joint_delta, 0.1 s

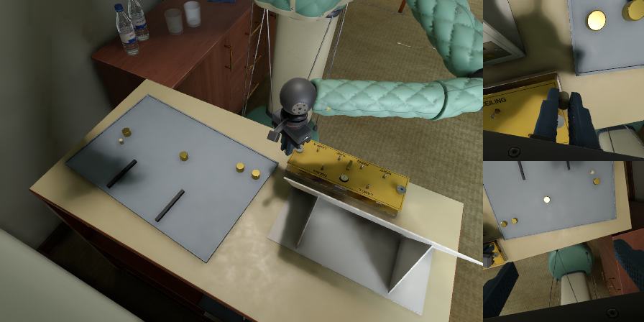R joints 115 35 -94 101 -69 96 -114, 736 -79 1365, 0 0 -100, 0 -100 0, 110. L joints 50 57 -63 120 68 -93 34, 637 282 932, 0 0 -100, -39 -92 0, 12. Torso joints 773. Camera 1184 457 1660, -49 -30 -82, -53 85 1

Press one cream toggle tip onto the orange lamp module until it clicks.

R500500500500500500500500 L484558511502516528531488
